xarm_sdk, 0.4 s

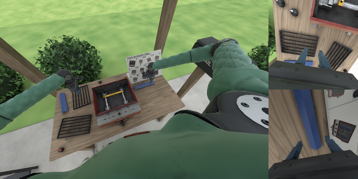R 701 -440 78, 0 0 -100, 100 -1 0, 78. L 725 277 205, 0 0 -100, -100 1 0, 36. Base. Head -21 56. Camera 132 -27 891, 52 -21 -83, -36 -93 0
right.set_servo_cartesian([701.4, -439.6, 77.9, 179.9, 0.2, 89.2])
right.set_gripper_position(599)
left.set_servo_cartesian([724.7, 276.7, 205.3, 179.8, 0.1, -90.7])
left.set_gripper_position(282)
base.move(0.0, 0.0, 0.0)
head.move(-21.3, 55.5)

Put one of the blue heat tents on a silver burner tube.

right.set_servo_cartesian([701.9, -396.7, 60.5, 179.9, 0.2, 89.2])
left.set_servo_cartesian([724.5, 275.9, 205.5, 179.8, 0.0, -90.7])
head.move(-21.2, 55.5)
